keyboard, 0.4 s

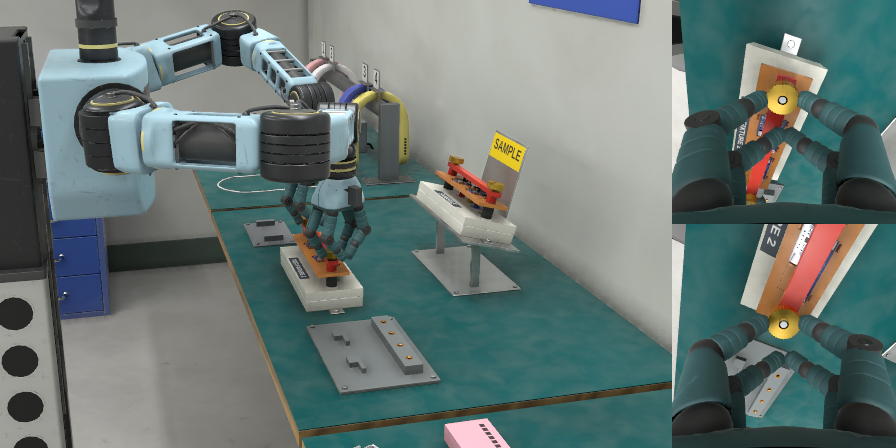R 2 533 1470, 0 100 0, 77 0 64, 23, tips 19 -19 130, 19 19 130, -19 8 127, -19 -7 127. L -45 534 1653, 0 100 -1, 87 0 50, 22, tips 19 18 130, 19 -20 131, -19 -5 127, -19 6 126. Base. Camera 1436, 0 31 95, 100 0 0

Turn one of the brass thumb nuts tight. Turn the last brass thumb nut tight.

R> a13 s3 e43 x16 thumb 0 11 -8 index 0 -14 -14 middle 0 -13 -11 ring 0 13 -11 L> a15 e46 x16 thumb 0 -9 -6 index 0 12 -12 middle 0 9 -9 ring 0 -10 -9
